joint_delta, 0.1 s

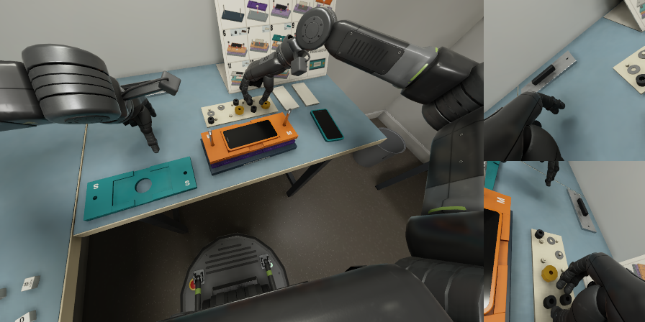R joints 109 47 -92 91 108 -58 -24, 577 -156 53, 0 0 -100, 44 90 0, 24, tips 15 27 125, 23 66 125, 7 67 125, -10 40 66, -21 39 59. L joints 120 43 -97 126 -114 89 -86, 484 139 71, 0 0 -100, -98 -18 0, 96, tips 15 12 123, 24 -106 124, 6 -107 126, -10 -40 66, -22 -39 59. Torso joints 145. Base. Camera 179 -16 401, 47 -13 -87, -20 -98 5

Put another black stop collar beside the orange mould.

R483500494502490518497501t500500500i500500500m500500500r500500500l499500500 L500500500500500500500499t500500500i501499500m500500500r500499500l500500500 B500500500
